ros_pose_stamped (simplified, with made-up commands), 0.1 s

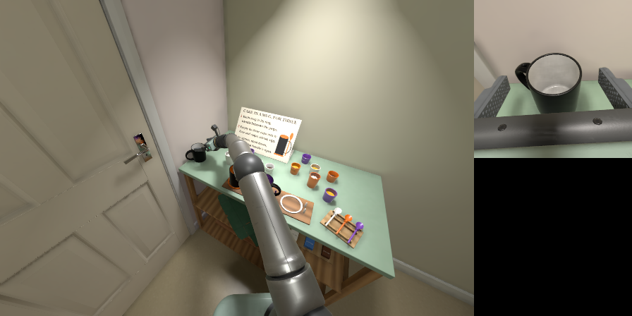R 828 333 129, 46 79 -41, 86 -50 0, 110. Camera 18 147 668, 78 -2 -63, -3 -100 0
pose: {position: {x: 0.8278, y: 0.3326, z: 0.1292}, orientation: {x: -0.728, y: -0.418, z: -0.471, w: 0.270}}
gripper: {position: 0.1099}

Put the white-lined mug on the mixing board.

pose: {position: {x: 0.8299, y: 0.3365, z: 0.1242}, orientation: {x: -0.728, y: -0.418, z: -0.471, w: 0.270}}
